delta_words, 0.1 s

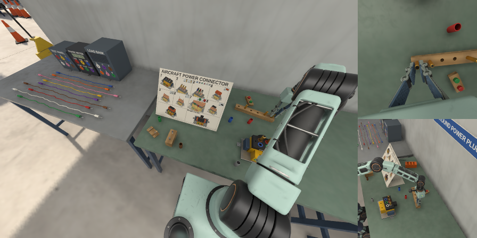R 611 596 472, -1 100 0, -94 -1 33, 14. Base. Camera 656, 0 81 59, 100 0 0

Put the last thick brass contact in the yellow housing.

R up 9 close 14
